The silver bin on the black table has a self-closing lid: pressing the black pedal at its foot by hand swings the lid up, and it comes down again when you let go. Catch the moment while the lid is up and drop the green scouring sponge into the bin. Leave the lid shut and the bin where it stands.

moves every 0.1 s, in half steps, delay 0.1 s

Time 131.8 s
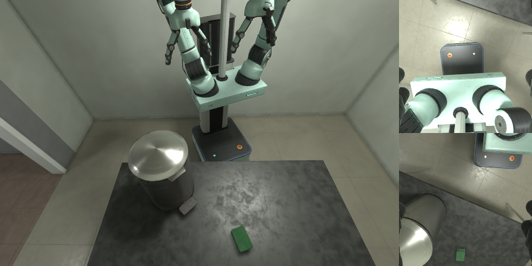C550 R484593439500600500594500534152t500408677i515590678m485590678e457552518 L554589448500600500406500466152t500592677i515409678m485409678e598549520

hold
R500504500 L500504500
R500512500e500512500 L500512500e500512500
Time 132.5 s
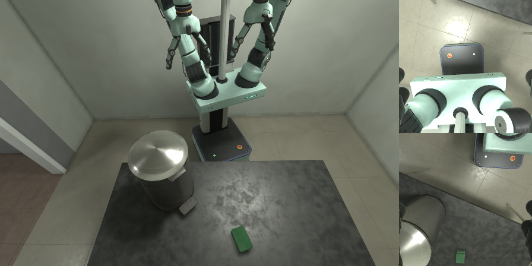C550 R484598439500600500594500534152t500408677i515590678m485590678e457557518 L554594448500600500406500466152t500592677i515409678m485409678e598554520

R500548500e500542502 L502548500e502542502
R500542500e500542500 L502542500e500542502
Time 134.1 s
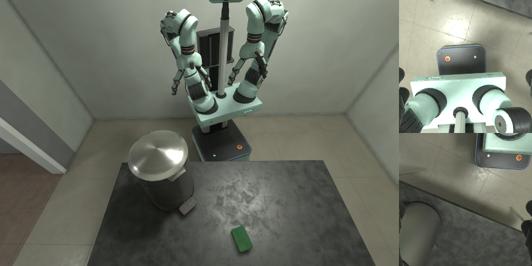C550 R484633438500600500594500534152t500408677i515590678m485590678e457592518 L554629448500600500406500466152t500592677i515409678m485409678e598589520

hold
hold
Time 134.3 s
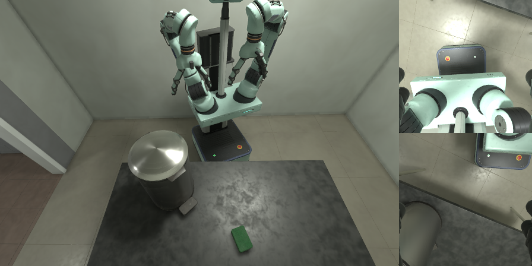C550 R484633438500600500594500534152t500408677i515590678m485590678e457592518 L554629448500600500406500466152t500592677i515409678m485409678e598589520

hold
R509508486498500500500t500503500i500497500m500497500 L500508494498504500500t500497500i500503500m500503500
R518516469496500500500t500506500i500494500m500494500 L499516486496508500500t500493500i500507500m500507500
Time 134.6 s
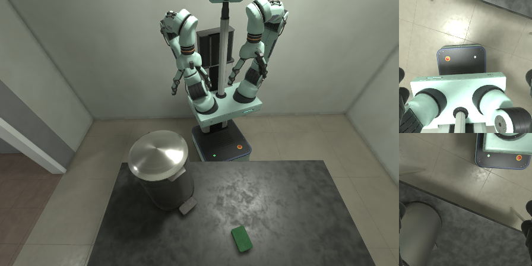C550 R484633438500600500594500534152t500408677i515590678m485590678e457592518 L554629448500600500406500466152t500592677i515409678m485409678e598589520

R529526449496500498500t500509500i500491500m500491500 L499524476496512498500t500490500i500510500m500510500
R535532434494500498500t500510500i500490500m500490500 L498530470494516498500t500489500i500510500m500510500
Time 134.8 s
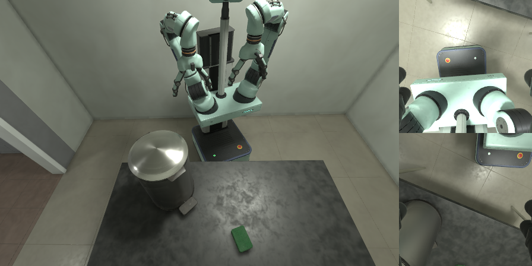C550 R486635435500600499594500534152t500411677i515587679m485587679e457592516 L554630447500600499405500469152t500589677i515413678m485413678e598589520

R540536422490500495500t500510500i500489500m500489500 L496538464492520498500t500490500i500510500m500510500
R544538416488500495500t500508500i500489500m500489500 L498544458490522497500t500492500i500511500m500511500
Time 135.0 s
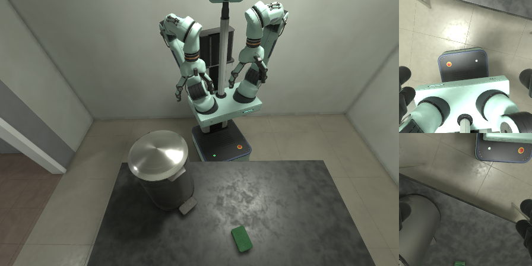C550 R489638428501600497594500534141t500417677i515581679m485581679e457591510 L554633444501600497403500474140t500582677i515420678m485420678e598590518

R546540414488500495500t500506499i500490499m500490499 L496546456488524499500t500494500i500511500m500511500
R547542412490500495500t500506499i500497499m500497499 L496548454488524499500t500495500i500511500m500511500
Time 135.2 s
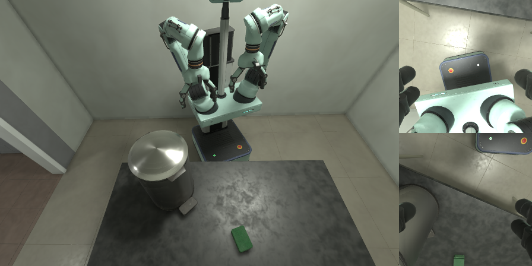C550 R494642420502600494594500534128t500423677i515574679m485574679e458591503 L553638439502600494402500482128t500576677i515426678m485426678e598590517

R545542412490500495500t500506500i500497500m500497500 L498548454488524497500t500494500i500511500m500511500
R545544412488502495500t500503502i500495501m500495501 L496548454488526497500t500493500i500511500m500511500
